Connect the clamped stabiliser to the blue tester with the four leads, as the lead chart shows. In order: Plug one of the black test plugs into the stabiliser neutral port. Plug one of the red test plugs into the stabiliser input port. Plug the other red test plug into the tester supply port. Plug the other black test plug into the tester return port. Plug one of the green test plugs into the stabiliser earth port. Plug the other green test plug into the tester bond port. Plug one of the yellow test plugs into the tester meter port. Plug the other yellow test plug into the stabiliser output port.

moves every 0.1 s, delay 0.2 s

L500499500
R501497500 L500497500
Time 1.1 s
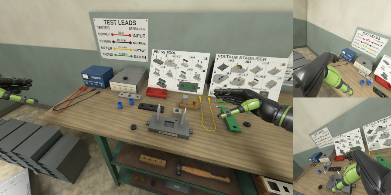C537 R561562326417544534532487594096t515488623i521606624m504606625r487607622l472604602e614602240 L401550328558553562565515426096t515512623i521394624m504394625r487393622l472396602e374595243

R501491500e500492500 L501491500e500492500
R501483500e499484499 L501483500e501484499
R500477500e500477500 L500476500e500478500
R500474500e502475502 L500473500e498474501
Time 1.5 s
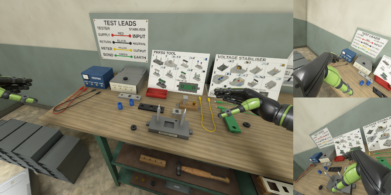C537 R561562326417544534532487594096t515488623i521606624m504606625r487607622l472604602e614603240 L402550328558553562565515426096t515512623i521394624m504394625r487393622l472396602e374596244

R500474499e502476502 L501474499e498475501
R501477499e501478501 L501477499e499478501
R501479499e500480500 L500480499e500481500
R501480500e500481500 L500480500e501481500
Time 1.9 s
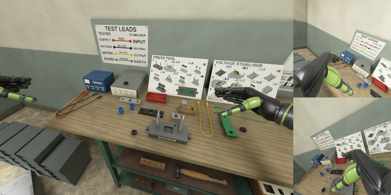C537 R561561326417544534532487594096t515488623i521606624m504606625r487607622l472604602e614602241 L401549328558553562565515426096t515512623i521394624m504394625r487393622l472396602e373594244

R500481500e499481499 L501480500e501481500
R500481500e499481498 L501480499e501481499
R500484499e497484496 L501485499e503485497
Re498491497 L500492499
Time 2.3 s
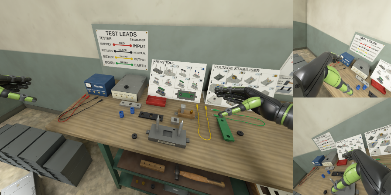C537 R561561326417544534532487594096t515488623i521606624m504606625r487607622l472604602e614602241 L401549328558553562565515426096t515512623i521394624m504394625r487393622l472396602e373595244

hold
hold
R501497499
hold
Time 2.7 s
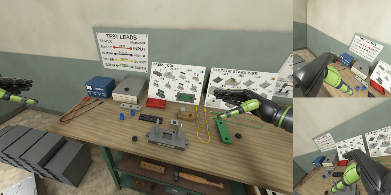C537 R561563326417544534532487594096t515488623i521606624m504606625r487607622l472604602e614603239 L401551328558553562565515426096t515512623i521394624m504394625r487393622l472396602e374595243

hold
Lm500503500
Li498500500m500520498r500513502l500503502
Li496500500m500547483r501546492l502524507
Li495500500m502555459r502561468l506556494
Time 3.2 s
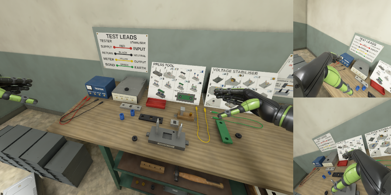C537 R561562326417544534532487594096t515488623i521606624m504606625r487607622l472604602e614602240 L401550328558553562565515426096t515512623i521394624m504394625r487393622l472396602e374595243

Lm503537455r502548450l507560465
Li498500500m502514469r502520459l504536454
Ll501507468
Ll500499487
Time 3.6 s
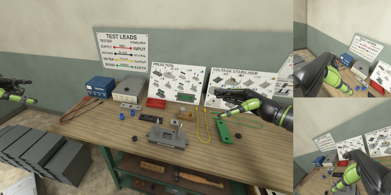C537 R561562326417544534532487594096t515488623i521606624m504606625r487607622l472604602e614602240 L401550328558553562565515426073t515512623i516396624m506454587r489457590l478453595e374595243

Lm500500499r500499495l501499495
Rm500497500
Ri498500500m500480498r500487501l500497502 Lr500500498
Ri496500500m500453483r500460494l502476507 Lr500500499
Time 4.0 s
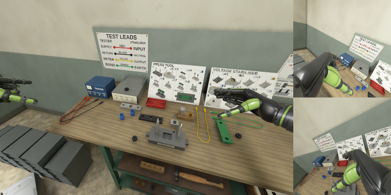C537 R561562326417544534532487594096t515488623i521606624m504606625r487607622l472604602e614602240 L401550328558553562565515426072t515512623i515395624m506457575r490461569l479461561e374595243

Ri495500500m502445459r502440468l506444494
Rm503463455r503451451l507440465
Ri498500500m502486469r503478455l504464454
Rl501493468
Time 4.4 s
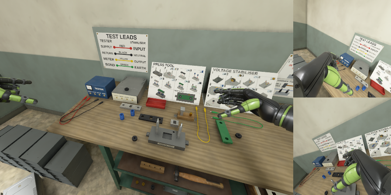C537 R561562326417544534532487594079t515488623i517606624m504557606r487562612l474574609e614602240 L401550328558553562565515426072t515512623i515394624m506457575r490460567l479461560e374595243

Rm500499496l500501487
Rr500500497
R500499499l501500497
R498498499500499502500
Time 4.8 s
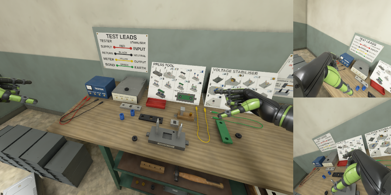C537 R561562326417544534532487594072t515488623i515605624m506543575r490540568l478539563e614602240 L401550328558553562565515426072t515512623i515394624m506457575r490460567l479461560e374595243

R495496498499499504500
R493493497498498507500e502497501
R490490496497497510500e504494500
R488488496496497512500e504494502
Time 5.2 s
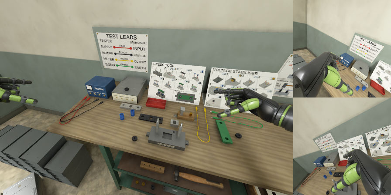C537 R560561326415542533531488594072t515488623i515606624m506543574r490540566l479539560e614603240 L401550328558553562565515426072t515512623i515394624m506457575r490460567l479461560e374595243

R486487495494496514500e503494503
R484485494493495517500e504493503
R483482493491494520500e505492503
R483481491489493522500e505491503
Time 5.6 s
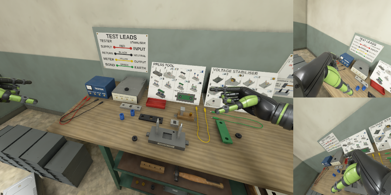C537 R553556324407525526527502596072t515488623i515606624m506543574r490540566l479539560e616599241 L401551328558553562565515426072t515512623i515394624m506457575r490460567l479461560e374595243

R484479491487493523500e505490503
R484478491484492525500e506489503
R485478491481491527500e506488503
R487477491479491528500e506488503
